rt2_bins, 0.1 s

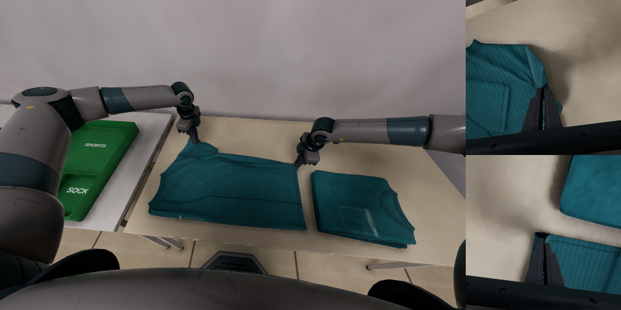R 596 -264 74, 15 0 -99, -99 0 -15, 3. L 655 238 126, 5 0 -100, 98 -20 5, 4. Base. Head 5 52. Camera 131 6 712, 61 5 -79, 9 -100 0

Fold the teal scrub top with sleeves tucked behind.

0 123 128 130 128 125 128 245 118 128 131 128 128 128 242 128 128 128 128 128
